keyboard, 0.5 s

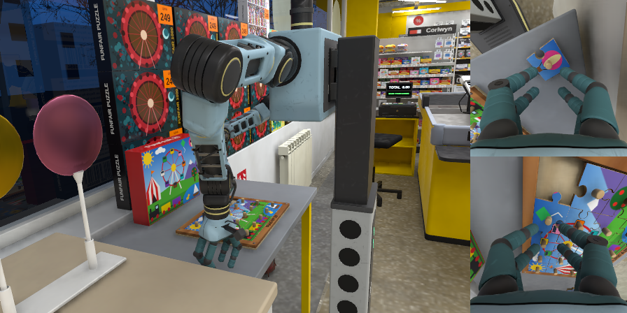R -78 454 1204, -2 99 -14, 98 -1 -22, 28, tips 19 -22 131, 19 22 131, -19 22 131, -19 -22 131. L -62 466 761, -3 100 4, -74 0 -67, 32, tips 18 24 131, 19 -24 131, -19 -24 131, -19 24 131. Base. Camera 518, -1 25 97, 100 5 0

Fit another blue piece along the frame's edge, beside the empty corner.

R> a1 f9 w1 k5 l3 x16 thumb 0 5 0 index 0 -6 0 middle 0 -6 0 ring 0 5 0
